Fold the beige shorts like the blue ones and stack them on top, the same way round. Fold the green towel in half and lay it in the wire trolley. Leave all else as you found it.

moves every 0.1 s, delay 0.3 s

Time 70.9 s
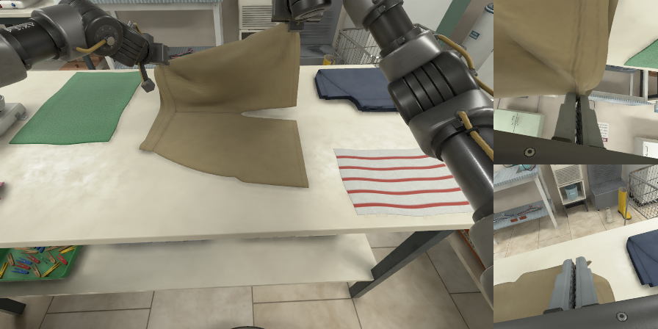C548 R525552427501547588600501499004e570556335 L431580429501554584400494505004e400535316 E495548

Re490523498
R500500499e490522497
R500501495501500499500e494518497 L500500498501500500500
R499503491e498516498 L500502495502500500500
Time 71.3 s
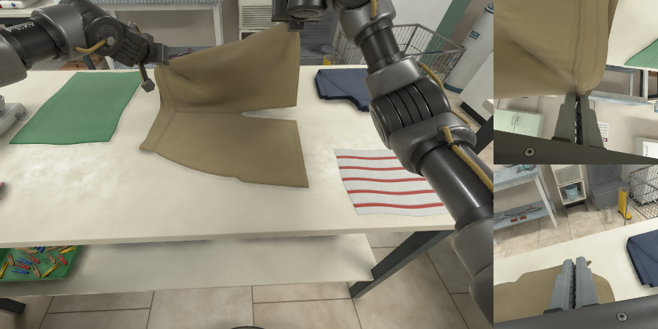C548 R525552427500547588600501499004e566565334 L431580429501554584400494505004e400535316 E495548

R500505486502500499500 L499503492503500500500
R500508482503500500500 L499504490503500499500
R499511477504500500500 L499506487503500499500
R500513474504500500500 L500507485503500499500
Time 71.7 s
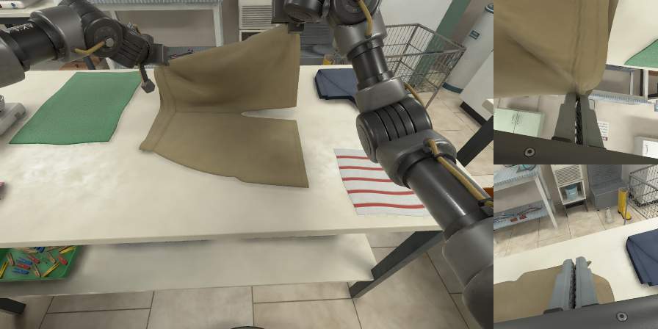C548 R525553425501546589600500499004e564573333 L431580428501552585400494505004e397535315 E495548

R500515472505500500500 L500508484503500500500
R500517472505500500500 L500508483503500500500e485502493
R500518473506500500500 L500509483504499499500e486504494
R500519474506500500500 L499508484504499499500e486504493
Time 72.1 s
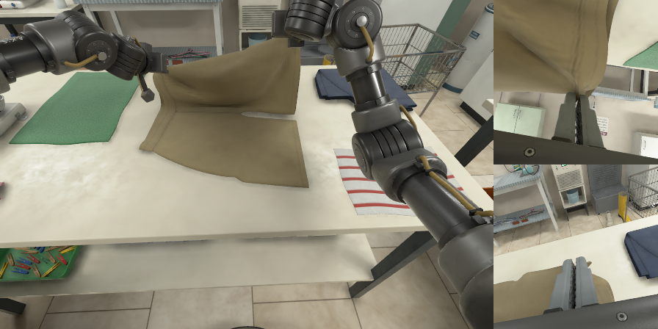C548 R525557415500541591600500500004e565585329 L431583423501548587400495504004e390537312 E495548

R500520474506500500500 L499509484503500500500
R499520475506500500500 L499508484503500500500
R499520475505500500500 L500509484503500499500
R500521475503500500500 L499509484503500499500
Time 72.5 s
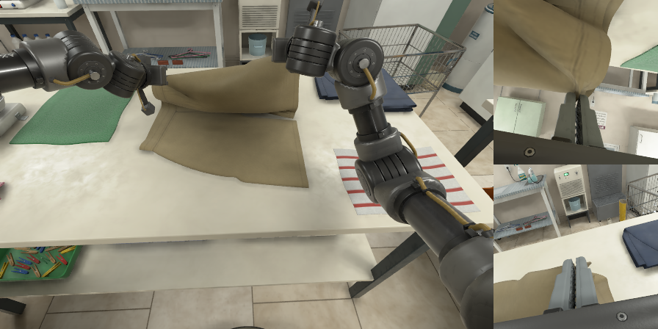C548 R525565404500533594600500499004e573595324 L431587416501544590400495503004e385539310 E495548

R500520475 L499508484503500500500
R500520475 L499509484503500500500
R500520475500500499500 L500509485503500499500e492505496
R500520475 L499509485503499499500
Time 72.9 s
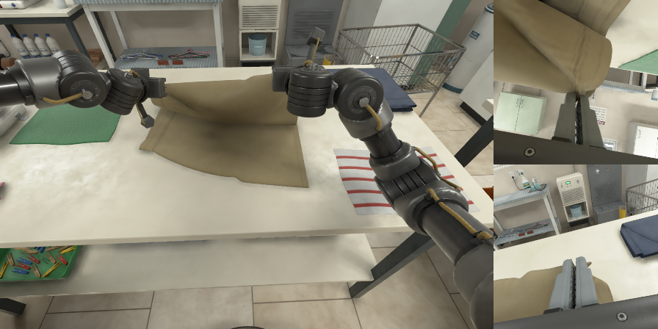C548 R525572395500527596600500499004e581598322 L431590410501541591400496503004e381541308 E495548

R500520475 L500509485
R500520475 L500510485502500499500
R501499500500500500500 L501498504500500500500
R500499499
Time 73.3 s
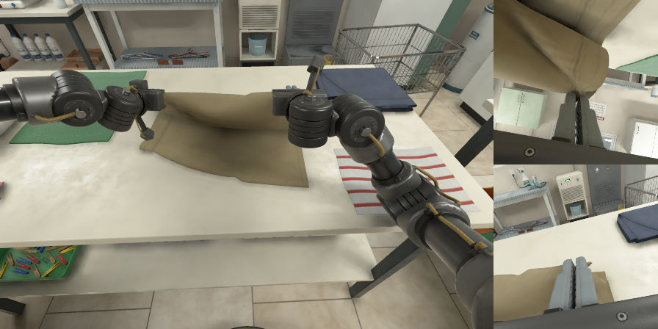C548 R525580385501527596600499499004e583605316 L430593404501537593400497502004e377543305 E495548

hold
hold
hold
hold
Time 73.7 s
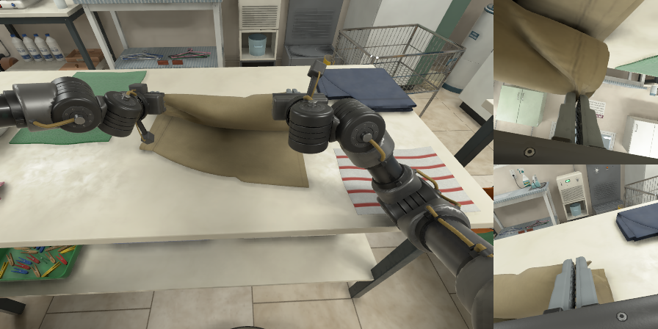C548 R525580384501527596600499500004e583606316 L430594403501536593400497502004e377545305 E495548

R500500500e506496501
Re510493502
R502499501
hold
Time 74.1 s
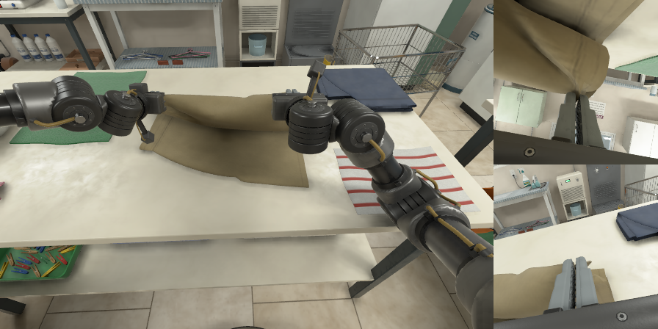C548 R525580384501527596600499499004e584606316 L430594403501536593400497502004e377544305 E495548

hold
hold
hold
hold
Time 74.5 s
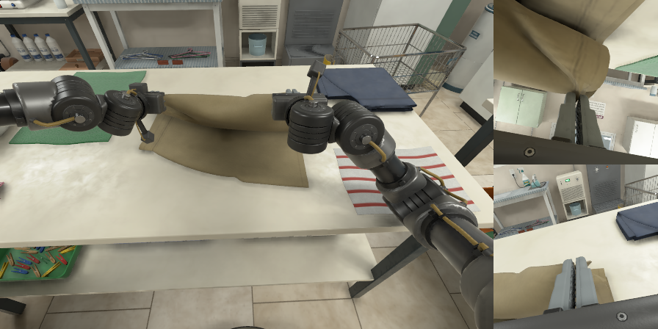C548 R525581384501527596600499499004e586604316 L430594403501536593400497502004e376544305 E495548

hold
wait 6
Re512490502
Re521481505
Re523477506
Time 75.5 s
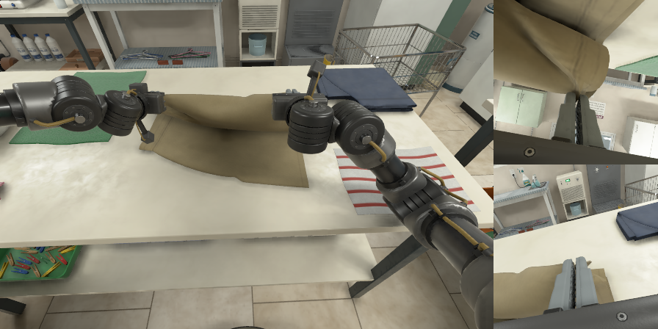C548 R525581384501527596600499500004e586604316 L430594403501536593400497502004e376544305 E495548

Re520477506
Re517476506
Re515475506
Re512474507
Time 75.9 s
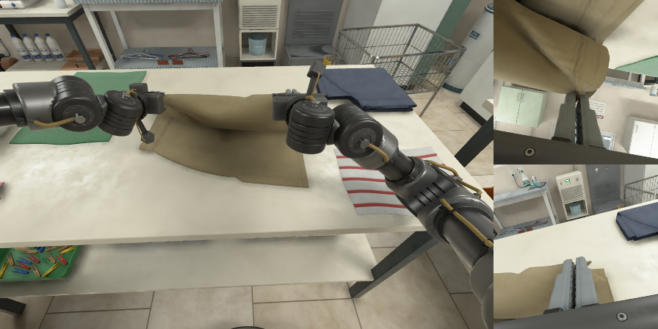C548 R525581384501527596600499499004e594596318 L430594403501536593400497502004e376544305 E495548

Re509474507
R500500500e507474507
Re504473508
Re501472508
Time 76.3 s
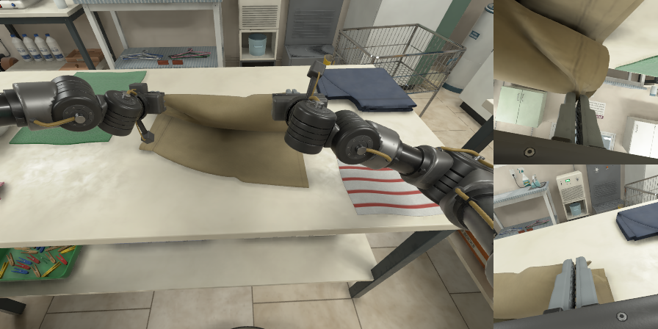C548 R525580384501527596600499499004e600585321 L430594403501536593400497502004e376544305 E495548

Re499473508
Re497472508
Re494472509
Re492472509
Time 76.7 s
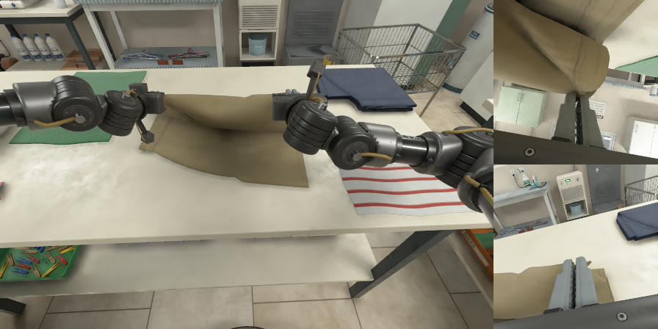C548 R525581384501527596600499500004e601577324 L430594403501536593400497502004e376544305 E495548

Re489472509
Re488474508
hold
hold
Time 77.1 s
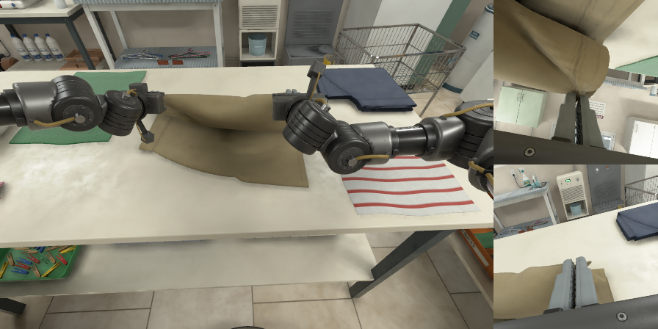C548 R525581384501527596600499500004e599565327 L430594403501536593400497502004e376544305 E495548

hold
hold
hold
R500503495 L500502497
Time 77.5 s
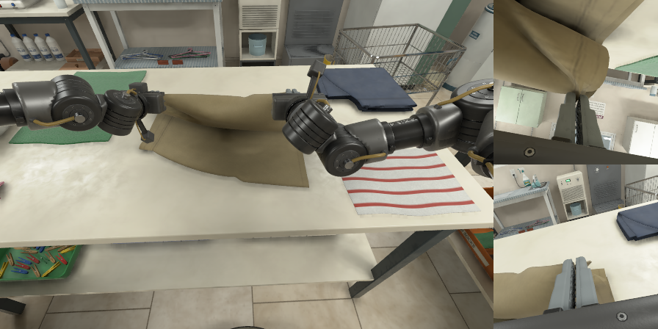C548 R525580384501527596600499500004e596559329 L430594403501536593400497502004e377544305 E495548

R500507490500501501500 L500503494501500500500
R500512484e496475502 L500506491
R500515481499500500500e494476502 L499507489502500499500
R500518479e495482501 L499509488502500499500
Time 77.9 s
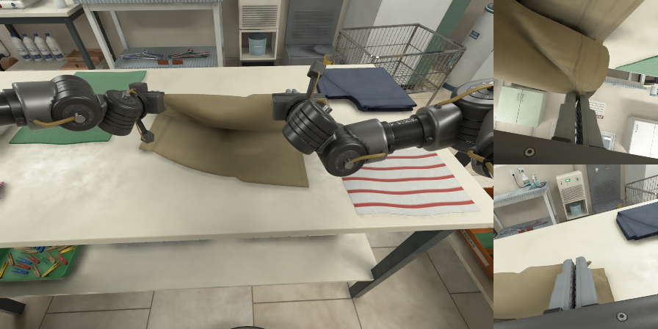C548 R525581383501527596600499499004e596558329 L430594403501536593400497502004e376544305 E495548

R500518479e496489501 L500509488
R500518479e496495501 L500509488501500499500
R501519479e497501500 L500508488502500499500
R500519479e496505502 L500509487
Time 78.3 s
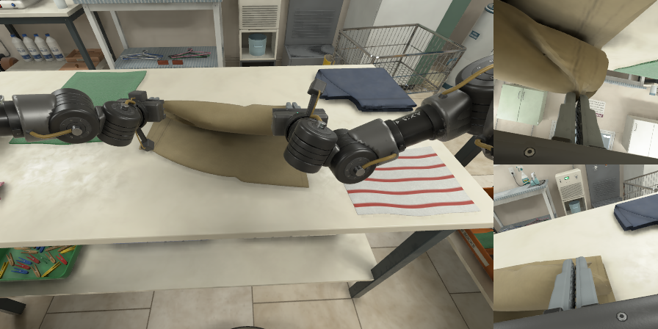C548 R525588375501527596600500499004e593547330 L430598398501534594400498502004e374547303 E495548

R500518479e495507501 L500509488
R500518480e495511502 L500509488501499499500
R501518481e496514501 L499508489
R501515483e497515500 L500507490501500499500
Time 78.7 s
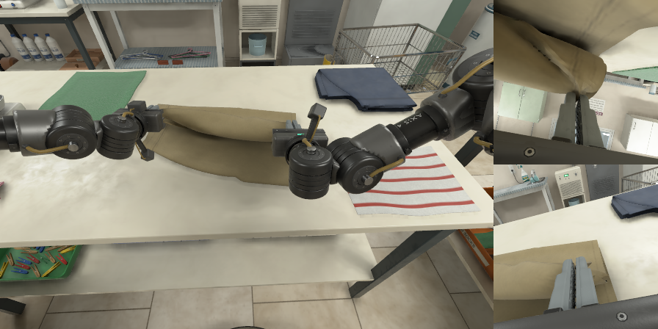C548 R525594368501527596600500499004e592547330 L430601394501532595400498502004e372549302 E495548

R500510488e498512501 L500505493
R500506493 L500503496
hold
L500500500
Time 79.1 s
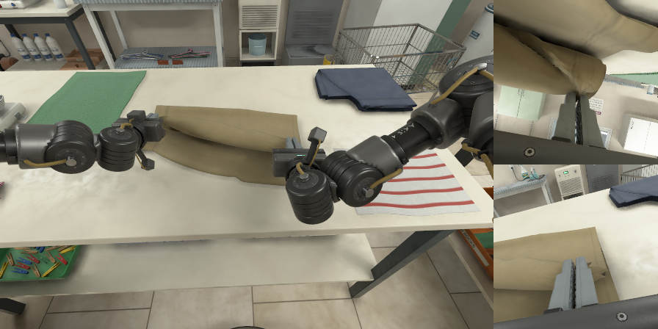C548 R525602359501528596600500499004e590553331 L430605389501531595400500501004e371551301 E495548

hold
hold
hold
hold
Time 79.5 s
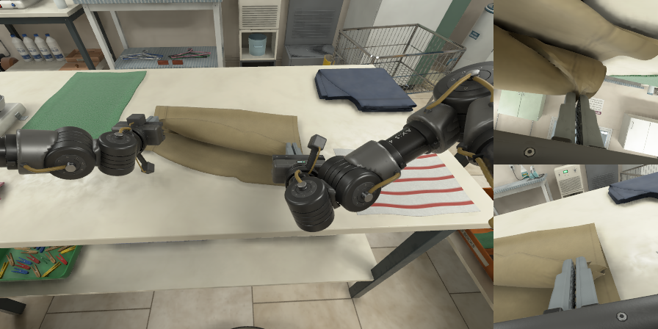C548 R525603358501528596600500499004e590554331 L430605388501531595400500501004e370552300 E495548

L501500500
hold
hold
hold
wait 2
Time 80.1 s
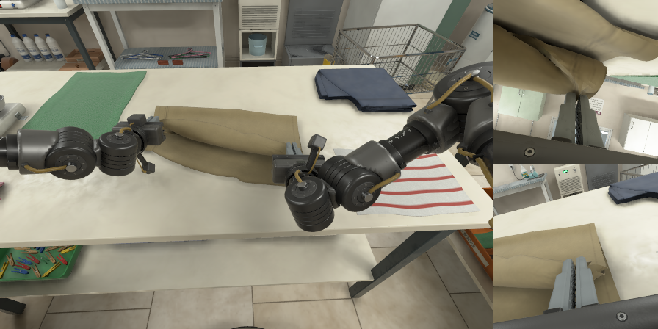C548 R525603359501528596600500499004e590554331 L430605389501531595400500502004e371552301 E495548

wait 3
R501500499500500500521 L499499499500499500521
R502500499500500500540e505504499 L497499497500499500540
R503500499500500500540e506505498 L496499496500500500540
R503500499500500500534 L496500496500500500528
R502499498 L497500497
R501499497 L498500496
R501499494 L499499493
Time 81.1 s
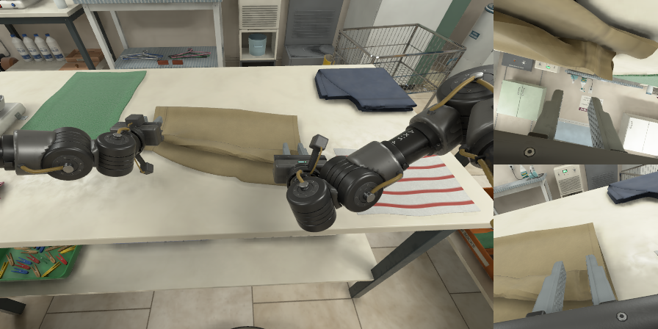C548 R526603358501528596600500499034e591554331 L429604388501531595400500501039e370551300 E495548

R500497491498500500500 L500497489498500500500
R500494488 L500495485497500500500e495492495
R500493487498500500500 L500494484496500500500
R500495491 L500496489
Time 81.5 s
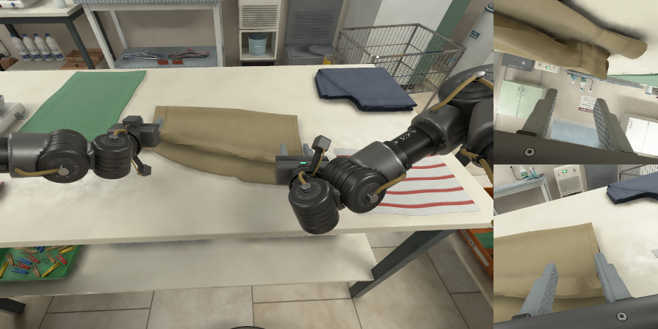C548 R527602356501529596600500499046e592555330 L428604385501532595400500501046e368551298 E495548

R500498496
hold
hold
hold
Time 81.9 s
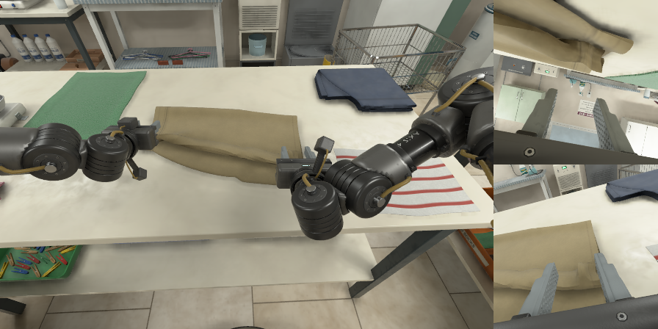C548 R527601353501530595600500499046e592555331 L428603380501535594400500501046e366549297 E495548

R499500500
R496499502500499501500
R491499505501497501500
R485498509502494501500
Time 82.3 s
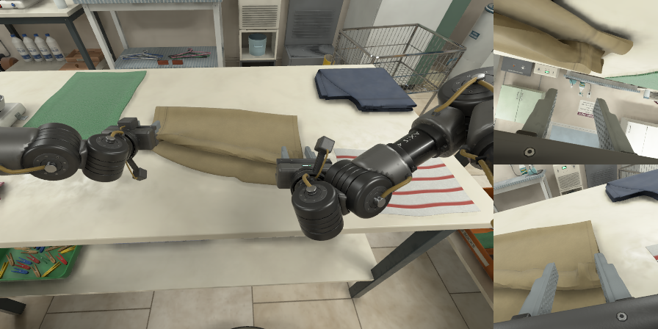C548 R527601352501530595600500499046e591555331 L428603380501535594400500501046e366549297 E495548

R479497512502492501500
R474497515503489502500
R469498517502487502500
R465499519501485501500
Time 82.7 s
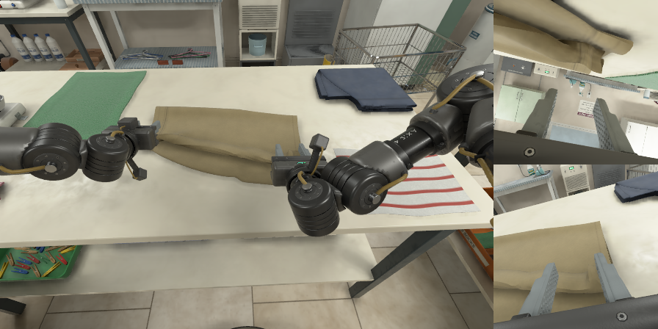C548 R521600356494528596600501506046e590554331 L428603380501535594400500501046e366549297 E495548

R463500520500484499500e491485502
R463502521499483498500
R465505522496484497500e487479501
R469507522493485495500e490481500
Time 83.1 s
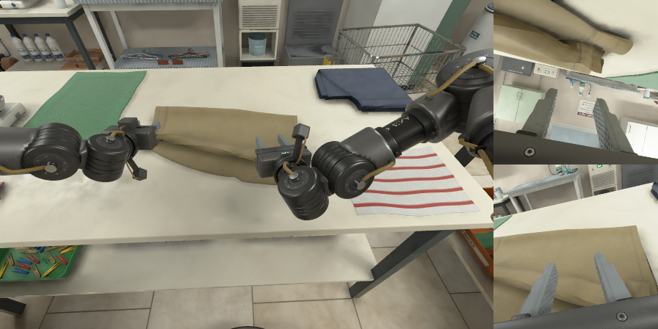C548 R507599363474526593597502526046e586547332 L428603380501535594400500501046e366549297 E495548

R476512522490486493500e492481499
R483512522487489492500e486475499
R491512522485492491500e485474498
R499510522482496489500e485474497
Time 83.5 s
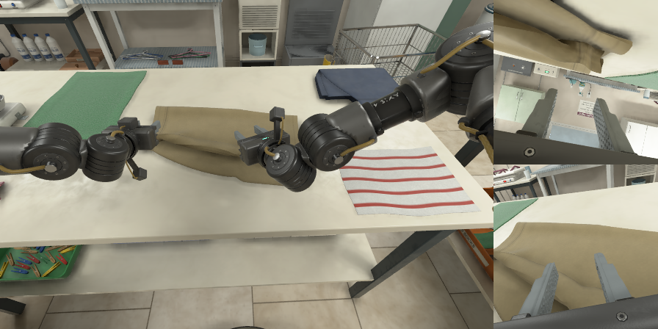C548 R495602371459533585590500544046e582541333 L429603380501535594400500501046e366549297 E495548

R509507521481500489500e485471495
R517503518479505489500e483471494
R524498515479509489500e483472493
R527492510478513490500e483474493
